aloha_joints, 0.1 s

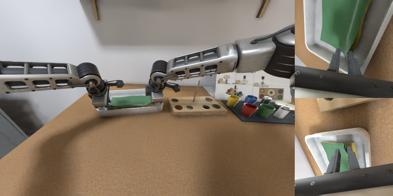R joints 118 24 -119 95 -95 60 -17, 557 -93 44, 50 1 -87, -87 -1 -50, 18. L joints 111 34 -110 98 -102 67 -21, 556 135 43, 50 0 -86, -86 0 -50, 18. Torso joints 229. Base. Head -7 31. Camera 129 -11 325, 85 -10 -52, -12 -99 0
[1.937, 0.591, -1.919, 1.718, -1.781, 1.162, -0.375, 0.16, 2.058, 0.416, -2.082, 1.657, -1.657, 1.045, -0.304, 0.16, 0.229, 0.000, 0.000, 0.000, -0.121, 0.550]

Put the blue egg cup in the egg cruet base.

[1.948, 0.597, -1.914, 1.730, -1.774, 1.173, -0.374, 0.16, 2.069, 0.420, -2.077, 1.668, -1.651, 1.054, -0.302, 0.16, 0.229, 0.000, 0.000, 0.000, -0.120, 0.550]
